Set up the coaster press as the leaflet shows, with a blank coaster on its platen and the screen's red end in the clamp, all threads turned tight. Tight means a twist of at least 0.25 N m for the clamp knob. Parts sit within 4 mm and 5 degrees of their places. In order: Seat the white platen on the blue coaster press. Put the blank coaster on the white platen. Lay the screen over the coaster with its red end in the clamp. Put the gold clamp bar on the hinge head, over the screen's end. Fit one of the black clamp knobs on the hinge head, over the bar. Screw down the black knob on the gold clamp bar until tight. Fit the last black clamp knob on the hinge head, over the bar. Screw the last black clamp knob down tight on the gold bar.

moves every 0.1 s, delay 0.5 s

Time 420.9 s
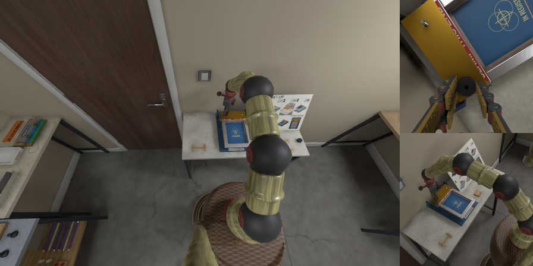C561 R553730423500600500443500418034e552592341

R501498499501476500500
R501498498501460500500
R501498498500450500500
R501498499500446500500
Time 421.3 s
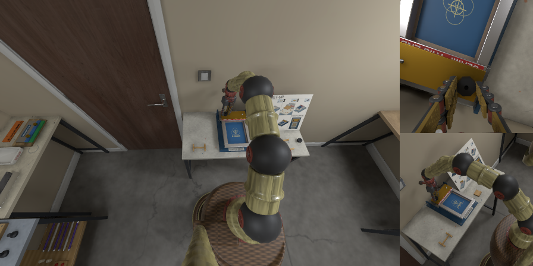C561 R553730423501600500407501463034e551592341

R501498499500445500500
R501498499500445500500
R501498499500445500500
R501498498501446500500
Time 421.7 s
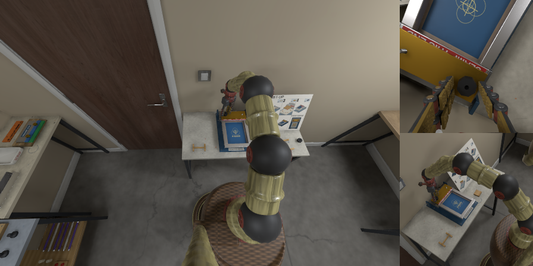C561 R553730423501600501421501438048e551592341

R501498498501446500500
R501498498500445500500
R501498499500445500500
R501499499500445500500
